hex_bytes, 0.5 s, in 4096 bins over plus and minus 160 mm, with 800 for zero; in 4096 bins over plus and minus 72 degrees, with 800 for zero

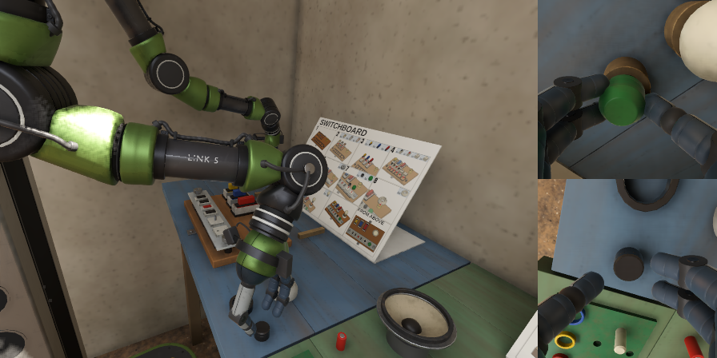R 0 361 331, 0 100 0, 63 0 78, 34, tips 0 -26 146, 12 25 146, -12 25 146. L 23 354 1033, 0 100 0, 32 0 95, 22, tips 0 18 144, 12 -21 146, -12 -21 146. Base. Camera 1226, 1 36 93, 100 -3 0

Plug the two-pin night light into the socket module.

800800800800800800BB18008008008008008008008008007D858D5C58028055F8F0F800800800800800800800800800800800800
